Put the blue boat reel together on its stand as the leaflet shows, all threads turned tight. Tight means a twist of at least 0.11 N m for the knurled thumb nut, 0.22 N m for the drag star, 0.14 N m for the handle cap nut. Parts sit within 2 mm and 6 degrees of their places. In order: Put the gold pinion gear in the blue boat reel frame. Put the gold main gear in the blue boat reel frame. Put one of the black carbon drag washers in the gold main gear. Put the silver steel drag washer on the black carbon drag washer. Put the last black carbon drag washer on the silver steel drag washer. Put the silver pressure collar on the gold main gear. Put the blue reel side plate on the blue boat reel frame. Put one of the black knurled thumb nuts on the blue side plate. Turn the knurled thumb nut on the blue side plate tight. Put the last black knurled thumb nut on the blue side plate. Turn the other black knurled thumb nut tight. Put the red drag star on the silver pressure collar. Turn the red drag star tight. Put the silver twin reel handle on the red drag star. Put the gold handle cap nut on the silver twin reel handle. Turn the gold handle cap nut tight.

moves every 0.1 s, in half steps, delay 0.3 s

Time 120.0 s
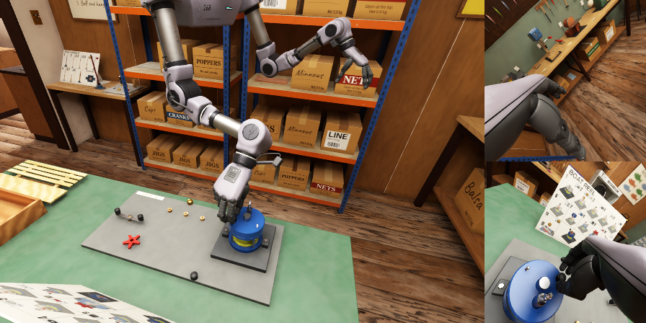C533 R498620367497600497447496416020t514529624i522563625m505564625r488541558l473538554e454565447 L618565508500600500417500556096t515512623i526395624m505394625r484394622l460398603e538560554

R498504500500394498500t501501500i500498500r500500502l500500501
R500504500500410496500t501505500i500495500m500496500r500500501l500500501
R500504500500430496500i499494500
R500502500500458498500t500505500i500495500m500496500
R500502498500484498500t500499500m500496500
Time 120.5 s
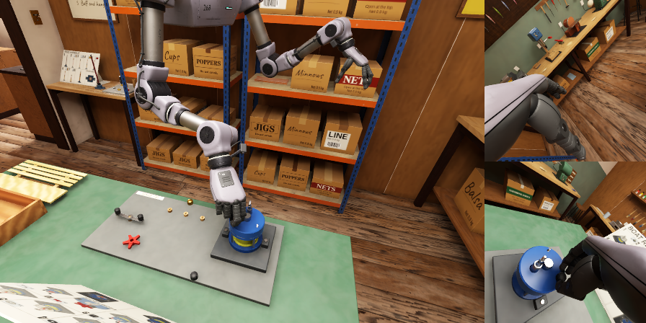C533 R498621367500600496548496412021t515529624i522564626m505565625r489540565l473537559e429566448 L618565508500600500417500556096t515512623i526395624m505394625r484394622l460398603e538560554

Rt500506498i500497498m500499499
Rt501513496i500494498m500496498r500500497l500500498
Rt501519494i499492497m500495497
Rr500500497l500500497
R500498498500510500500m500494498r500500497
